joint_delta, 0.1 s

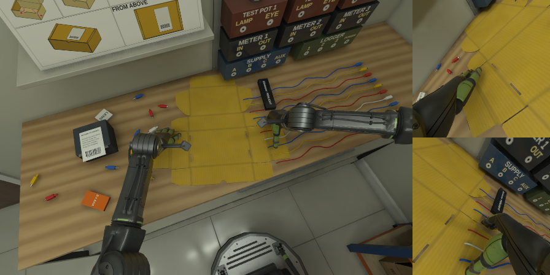R joints 83 33 -106 84 58 -63 79, 564 -178 825, -18 4 -98, 94 -27 -19, 96, tips 15 -12 123, 21 106 124, 4 106 125, -13 107 122, -28 104 102. L joints 63 29 -66 58 62 -63 6, 620 217 811, -22 8 -97, -91 33 23, 30, tips 56 -104 74, 27 -143 97, 4 -155 99, -18 -145 97, -40 -124 84. Torso joints 418. Base. Camera 309 168 1539, 41 -13 -90, -34 -94 -1

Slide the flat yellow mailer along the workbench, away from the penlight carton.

R498502500507502498502500t500500500m500500500 L500500497510499484510498t499500500i500500500m501505507r500501500l500499499 B500500500
